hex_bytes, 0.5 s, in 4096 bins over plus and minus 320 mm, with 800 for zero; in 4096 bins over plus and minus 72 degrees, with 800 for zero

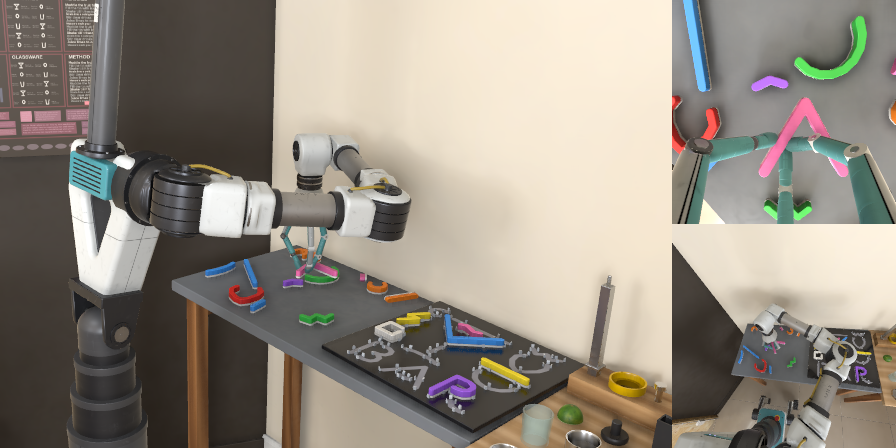R -37 757 1875, -1 100 1, 94 1 -33, 6, tips 0 -14 199, 4 5 198, -5 5 198. Base. Camera 833, 2 32 95, 100 -5 0

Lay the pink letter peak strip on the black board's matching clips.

5E1ABE80480A80BA23F4780080080080B7F58057F47FB806800800800
